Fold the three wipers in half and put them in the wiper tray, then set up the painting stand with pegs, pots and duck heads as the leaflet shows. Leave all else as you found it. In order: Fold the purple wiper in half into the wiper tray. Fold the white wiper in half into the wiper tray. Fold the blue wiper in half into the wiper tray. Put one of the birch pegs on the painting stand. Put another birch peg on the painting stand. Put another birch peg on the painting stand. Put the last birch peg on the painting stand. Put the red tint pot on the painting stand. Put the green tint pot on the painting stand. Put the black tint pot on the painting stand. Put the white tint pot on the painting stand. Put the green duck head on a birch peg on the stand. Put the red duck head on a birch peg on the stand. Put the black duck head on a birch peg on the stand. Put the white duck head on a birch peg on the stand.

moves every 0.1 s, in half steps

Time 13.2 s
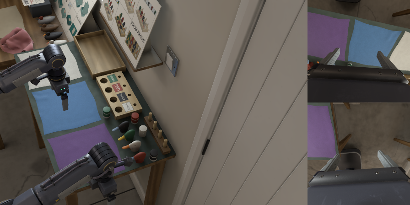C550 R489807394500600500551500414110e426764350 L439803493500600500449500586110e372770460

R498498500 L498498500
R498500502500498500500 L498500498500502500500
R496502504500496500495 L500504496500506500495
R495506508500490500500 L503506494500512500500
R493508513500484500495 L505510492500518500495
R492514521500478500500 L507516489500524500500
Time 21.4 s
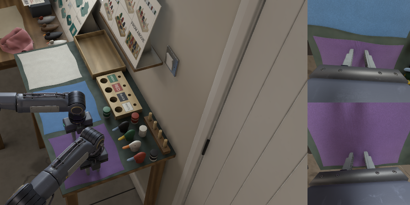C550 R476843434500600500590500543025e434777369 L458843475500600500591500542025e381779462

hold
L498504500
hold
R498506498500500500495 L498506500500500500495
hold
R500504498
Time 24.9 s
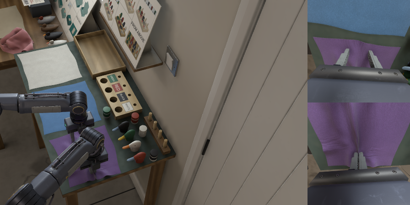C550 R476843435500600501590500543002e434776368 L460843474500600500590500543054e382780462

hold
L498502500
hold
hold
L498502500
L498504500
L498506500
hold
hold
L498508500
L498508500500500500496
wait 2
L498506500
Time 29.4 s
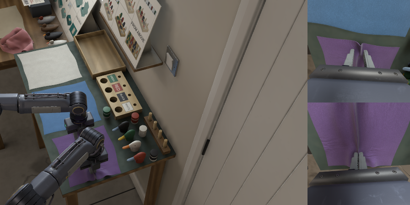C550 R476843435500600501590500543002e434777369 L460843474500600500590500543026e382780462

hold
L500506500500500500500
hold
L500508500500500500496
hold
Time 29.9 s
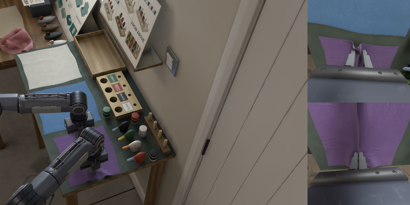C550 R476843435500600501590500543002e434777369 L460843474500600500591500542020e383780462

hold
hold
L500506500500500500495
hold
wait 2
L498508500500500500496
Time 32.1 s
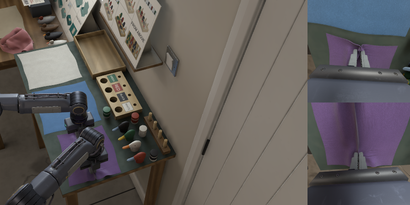C550 R476843435500600501590500543002e434777369 L460843474500600500591500543009e383780462

R500494498e500490502 L500496500e502490502
R500480498e500476502 L498482500e502476502
R498462496e500462500 L498464500e500462502
R498450496e500458500 L498452498e502458500
R498440498e500456502 L498440498e502456498
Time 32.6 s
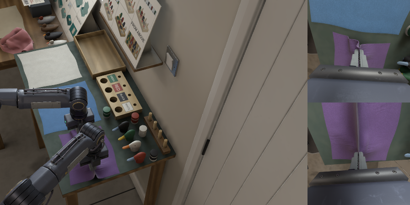C550 R477834434500600500590500543002e434769368 L460835474500600500591500542003e383773462

R498448500e500458502 L498446500e502458498
R498456500e502460502 L498454500e502460500
R498458498e502460502 L498458500e504460500
R498456498e502460502 L498456500e502460500
R498456498e502460502 L498456500e502460500
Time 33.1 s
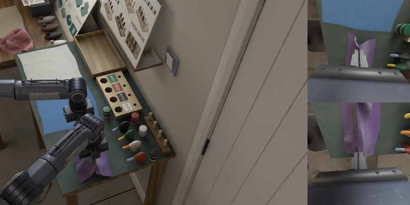C550 R476822434500600500590500543002e434758368 L460823474500600500591500542003e382761462

R500456498e502460502 L498456500e502460500
R500458498e502460502 L498458500e504460500
R498458498e502460504 L498456500e504460500
R498456498e502458502 L498454500e504458500
R498456498e502460502 L498456498e502460500
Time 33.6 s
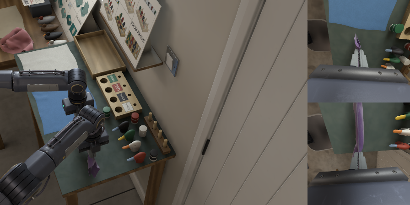C550 R476811434500600500590500543002e434746368 L460811474500600500591500542003e382750462

R500456498e502460502 L498456500e504460500
R498462498e502462504 L498462500e504462500
R498470500e504462502 L498470500e504462502
R498484498e504478502 L498484500e504478502
Re502494502
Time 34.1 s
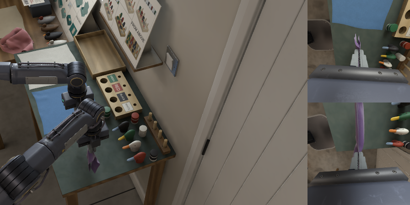C550 R476804434500600500590500543002e434736368 L460804474500600500591500542003e383740462

R498498498
hold
hold
hold
hold
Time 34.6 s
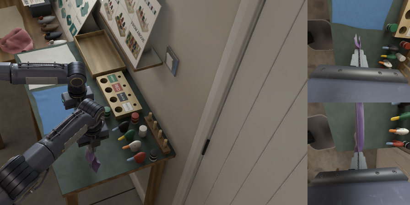C550 R476804434500600500590500543002e434736369 L460804474500600500591500542003e383740462

hold
hold
hold
hold
hold
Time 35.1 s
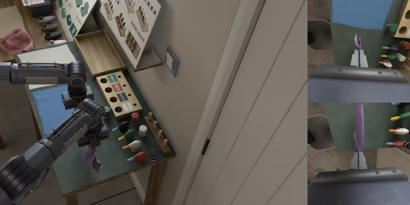C550 R476804434500600500590500543002e434736369 L460804474500600500591500542003e383740462

hold
hold
hold
hold
hold
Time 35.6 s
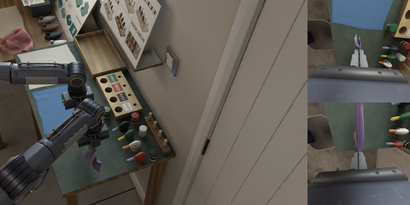C550 R476804434500600500590500543002e434736369 L460804474500600500591500542003e383740462

hold
hold
hold
hold
hold
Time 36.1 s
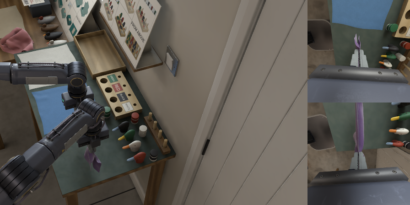C550 R476804434500600500590500543002e434736369 L460804474500600500591500542003e383740462

hold
hold
hold
hold
hold
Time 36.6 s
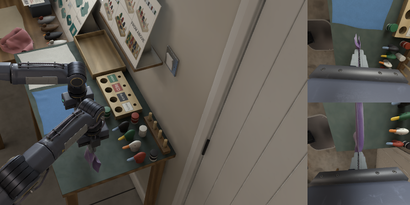C550 R476804434500600500590500543002e434736369 L460804474500600500591500542003e383740462

hold
hold
hold
hold
hold
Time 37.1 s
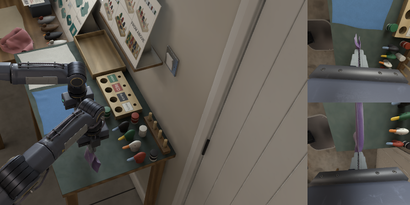C550 R476804434500600500590500543002e434736369 L460804474500600500591500542003e383740462

hold
B501503500
B504510500
B508518500
B511527500
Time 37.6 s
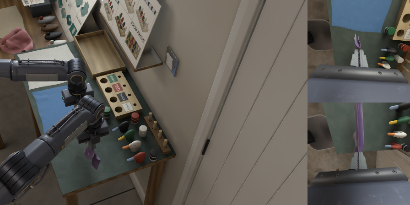C550 R476804440500600501590500543002e434736373 L459804479500600500591500542003e382740466

B514534500
L496498500 B518542500
B521548500
B523554500
B524559500
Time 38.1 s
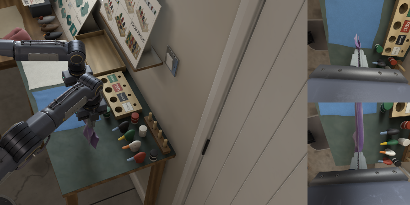C550 R472804466499600500590500543002e430736397 L456804505500600500591500542003e379740490

B526562500
B527565500
B528567501
B528568501
B529568500
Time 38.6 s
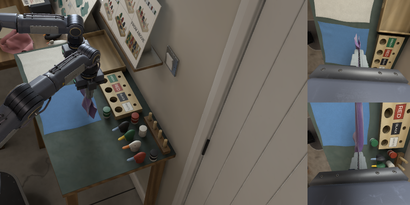C550 R467804503500600500590500543002e425736433 L450804543500600500590500543003e374740526

B528565500
B526562500
B525560500
B522554500
B520548501
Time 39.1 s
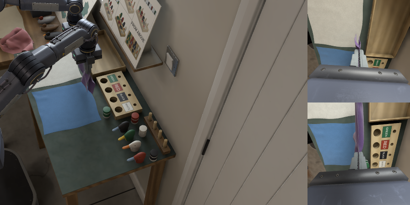C550 R462804537500600500590500543002e420736468 L446804576500600500590500543003e369740561

B518541500
B515535500
B512528500
B508520500
B504511500
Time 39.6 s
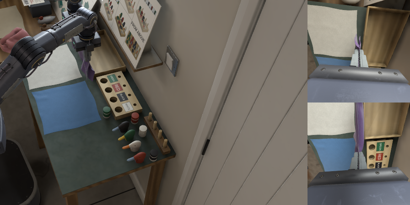C550 R460804553500600500590500543002e418736486 L444804593500600500590500543003e366740579

hold
hold
hold
hold
hold
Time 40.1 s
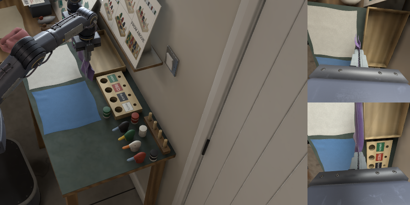C550 R460804553500600500590500543002e418736487 L443804592500600500590500543003e366740580

hold
hold
hold
hold
hold
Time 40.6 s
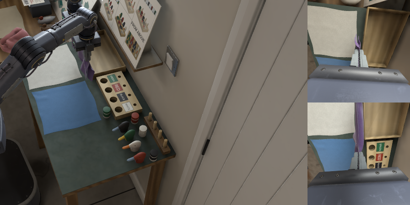C550 R460804553500600500590500543002e418736487 L443804593500600500590500543003e366740580

hold
hold
hold
hold
hold
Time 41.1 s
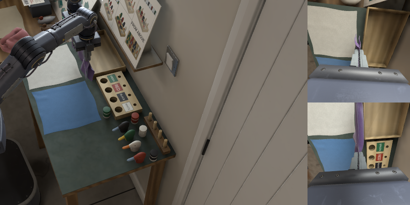C550 R460804553500600500590500543002e418736487 L443804592500600500590500543003e366740580

hold
hold
hold
hold
hold
hold
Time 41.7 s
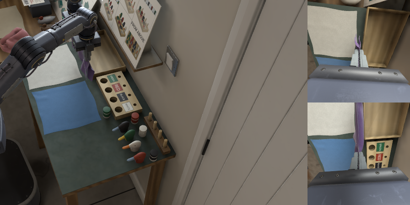C550 R460804553500600500590500543002e418736487 L443804592500600500590500543003e366740580

R498500504500500498500 L498500504500500498500
R495502508 L495502508502500496500
R492504517503500494500 L490504517503500494500
R491506525505500490500 L487506525505500492500
R488510535505500489500 L486508535505500489500
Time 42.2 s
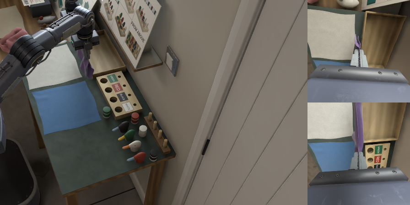C550 R459805557504600503590495543002e417736488 L442806597504600502590495542003e363738582

R488512539505500489500 L486510537505500489500
R490512541505500487500 L486510539505500487500
R492512541507500487500 L486512539507500487500
R494514540507502487500 L488512537507500487500
R498514536508500485500 L494514534507500487500
